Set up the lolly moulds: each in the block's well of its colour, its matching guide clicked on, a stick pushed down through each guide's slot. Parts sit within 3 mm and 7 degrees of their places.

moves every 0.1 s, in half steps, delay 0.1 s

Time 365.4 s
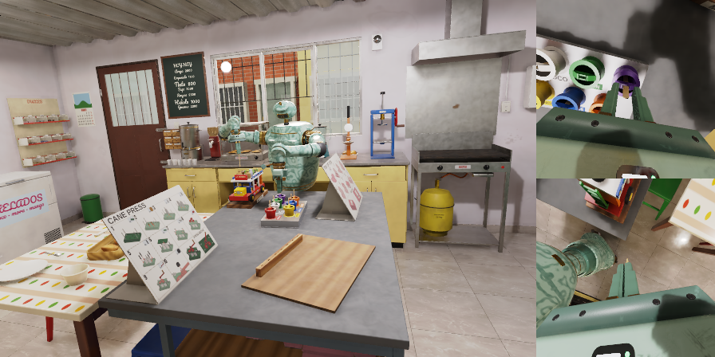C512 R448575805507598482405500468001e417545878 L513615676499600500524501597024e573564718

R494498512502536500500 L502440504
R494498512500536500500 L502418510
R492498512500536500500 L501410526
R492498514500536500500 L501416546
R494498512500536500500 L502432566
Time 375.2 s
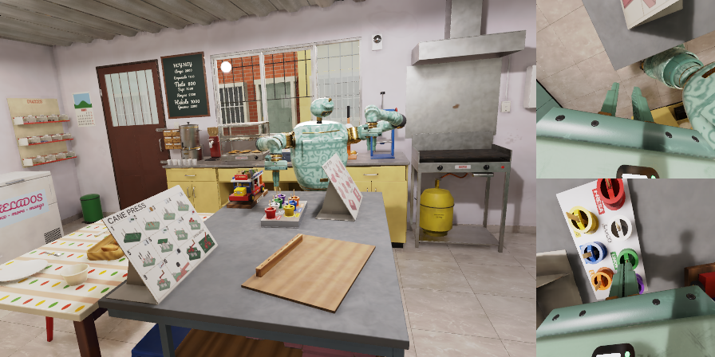C512 R506602656494598480403500526001e492554737 L654575731500600499438501579024e710536773

R500562500
R500550502
R500538502
R500526500
hold
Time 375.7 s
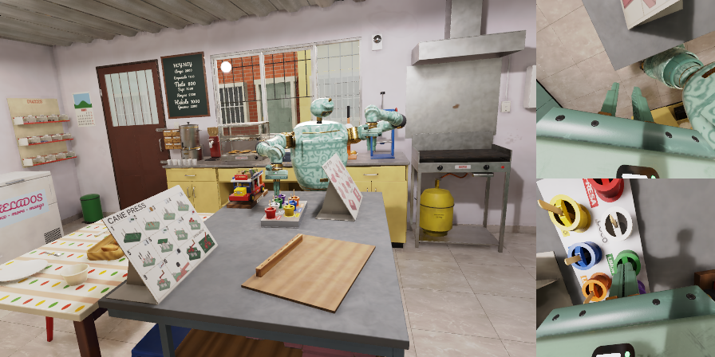C512 R506613656494598480403500526001e491560738 L654575730500600499438500579024e710536773

hold
hold
R500506500500500500500
R500500500500500500523
hold
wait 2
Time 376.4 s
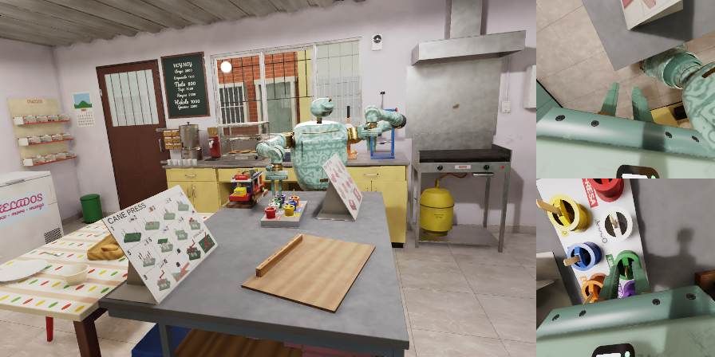C512 R506614656494598480403500526023e491560738 L654575730500600499438500579024e710536773

R500494502
R500482500
R500466502
R506440510
R511418520
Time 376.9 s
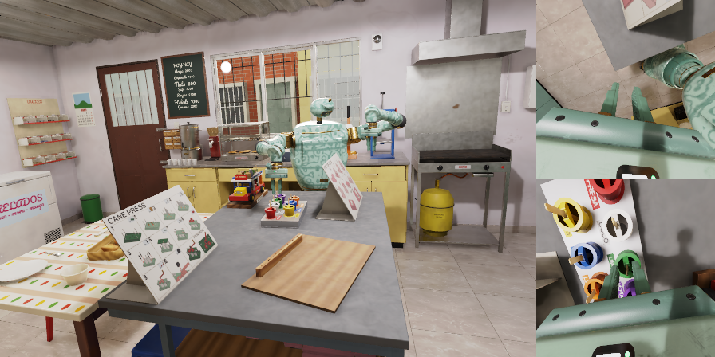C512 R506610656494598480403500526023e491558738 L654575730500600499438500579024e710536773

R517410535e477452519
R525412547500500500500
R526414553
R527422549
R521442537
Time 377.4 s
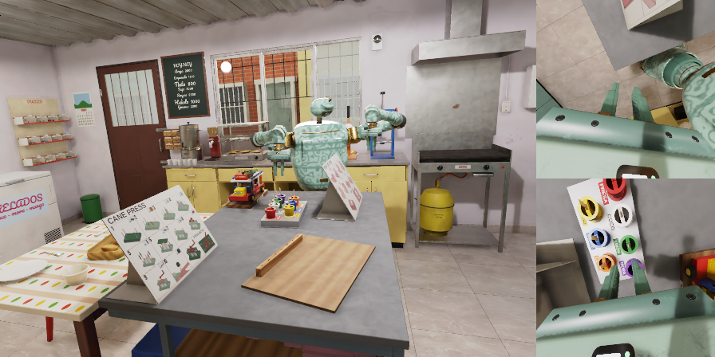C512 R511586666494598479403500526023e485547742 L654575730500600499438500579024e710536773

R513462524
R506482512
hold
hold
hold
